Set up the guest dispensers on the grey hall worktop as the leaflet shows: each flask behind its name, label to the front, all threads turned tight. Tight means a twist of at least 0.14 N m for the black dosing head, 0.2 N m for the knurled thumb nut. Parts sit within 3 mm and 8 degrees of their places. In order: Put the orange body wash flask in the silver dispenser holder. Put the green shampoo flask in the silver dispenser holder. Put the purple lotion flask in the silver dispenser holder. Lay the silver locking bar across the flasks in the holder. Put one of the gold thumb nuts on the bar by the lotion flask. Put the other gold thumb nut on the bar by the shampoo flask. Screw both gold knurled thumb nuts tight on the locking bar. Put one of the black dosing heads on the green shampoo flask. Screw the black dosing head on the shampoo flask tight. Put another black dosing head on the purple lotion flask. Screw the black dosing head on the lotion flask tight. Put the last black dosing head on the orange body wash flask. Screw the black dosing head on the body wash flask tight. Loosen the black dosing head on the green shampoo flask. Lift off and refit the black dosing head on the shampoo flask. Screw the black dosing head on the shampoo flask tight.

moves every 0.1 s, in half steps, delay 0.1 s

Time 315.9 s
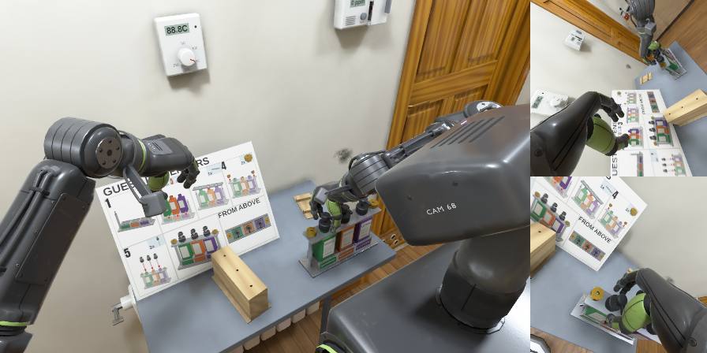C535 R531643401499600499474501596042t515518624i524575625m506575625r490540566l479539560e606584411 L452589370479590538432515428031t515476624i524430625m506430625r490460566l479461560e425587275

R500506498500614496500t500509500i500491500m500492500e378430477
R502508500502592496500t500506499i499497499m500498499r500500499l500500499e407428467
R504508498500562498500t501511497i499497498m500495498r500500497l500500498e438454472
R504506496500532500500t502520493i498492497m500491496l500500497e469482487
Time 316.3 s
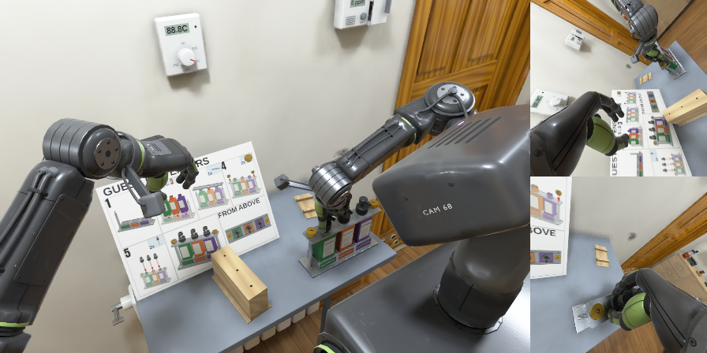C535 R530644401500600500539500592026t515527624i524567625m506569625r490540565l479539559e586571406 L451589369479590538432515428031t515476624i524430625m506430625r490460566l479461560e425587275

Rt502520493i499490497m500489496r500500497l501500497
R504502498498502498500t502520494i499489498m500487496r500500497
Rt501520494r500500497l501501497
Rr500500497
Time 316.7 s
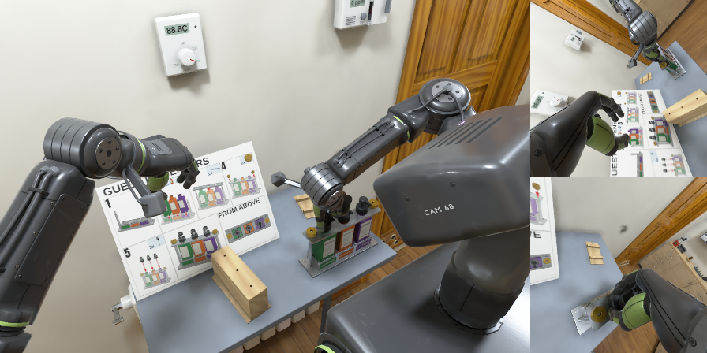C535 R530645401500600500544499590023t516528623i524566625m507568624r490540561l479539555e585571405 L452589370479590538432515428031t515476624i524430625m506430625r490460566l479461560e425587275

Rr500500497l500500498
R504502498500484500500t501521493r500501497l500500498
R504502496498466502500
R504502496498434502500
